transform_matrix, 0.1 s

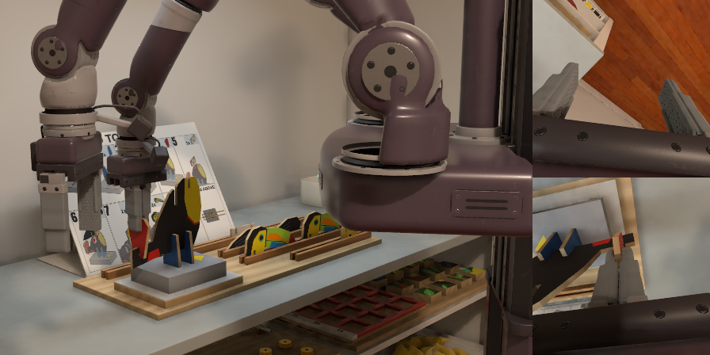R 492 -200 932, 0 0 -100, 57 82 0, 5. L 452 174 1017, 0 0 -100, 0 100 0, 94. Base. Camera 73 1065 1267, 15 -97 -19, -99 -15 0
right matrix: -0.819 0.574 0.000 0.492 0.574 0.819 0.004 -0.200 0.002 0.003 -1.000 0.932; gripper: 0.005
left matrix: -1.000 0.000 -0.002 0.452 0.000 1.000 0.003 0.174 0.002 0.003 -1.000 1.017; gripper: 0.094
base: 0.000 0.000 0.000

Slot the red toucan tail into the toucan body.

right matrix: -0.819 0.574 0.001 0.491 0.574 0.819 0.003 -0.200 0.001 0.003 -1.000 0.926; gripper: 0.000
left matrix: -1.000 0.000 -0.001 0.452 0.000 1.000 0.002 0.174 0.001 0.002 -1.000 1.017
